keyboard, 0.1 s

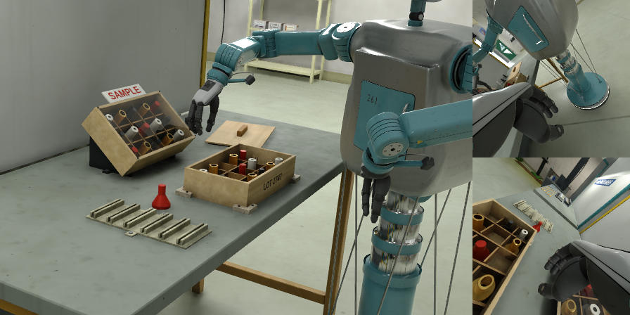R -54 496 1807, -1 100 -1, -65 -2 -76, 28, tips 15 25 125, 24 68 126, 6 69 125. L 333 517 1307, 2 100 -4, 1 -4 -100, 24, tips 15 -27 124, 24 -66 125, 6 -66 125. Base. Camera 628, 2 30 95, 100 -8 0

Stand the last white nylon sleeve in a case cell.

R> a7 r5 w22 e2
